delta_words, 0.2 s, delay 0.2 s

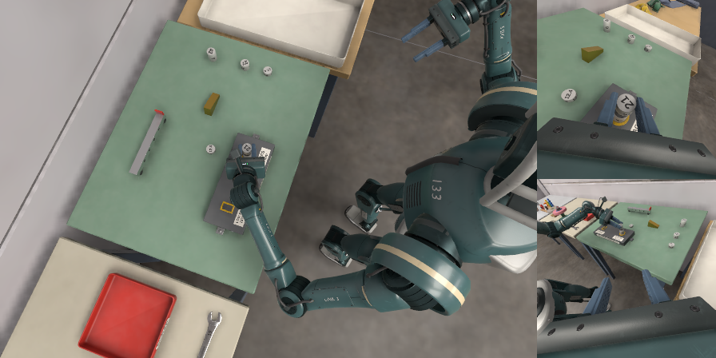R 386 735 539, -76 55 -34, -41 -1 91, 54. L -70 929 320, -2 56 83, 100 -1 3, 31. Base. Camera 1027, 0 97 23, 100 0 0

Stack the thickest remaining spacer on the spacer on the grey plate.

R right 0 L left 2 down 4 near 2 tipnear 1 tipleft 1 close 10 B500500500
